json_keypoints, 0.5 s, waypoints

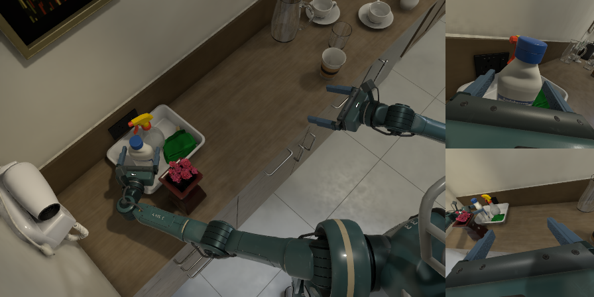R 496 179 340, 48 77 -42, 85 -53 1, 110. L 447 734 141, 98 -4 -18, -4 -100 1, 100. Camera -65 437 1234, 43 2 -90, 0 -100 -2
{"right": {"points": [438.2, 86.5, 390.4, 441.4, 213.1, 339.8, 551.2, 144.4, 340.6]}, "left": {"points": [328.7, 738.6, 161.9, 444.4, 674.1, 141.1, 449.1, 793.7, 140.4]}}

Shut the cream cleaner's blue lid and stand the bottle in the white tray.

{"right": {"points": [438.6, 86.7, 390.3, 441.5, 213.3, 339.6, 551.4, 144.7, 340.4]}, "left": {"points": [322.6, 739.6, 179.8, 438.0, 669.9, 158.8, 443.0, 799.8, 157.8]}}
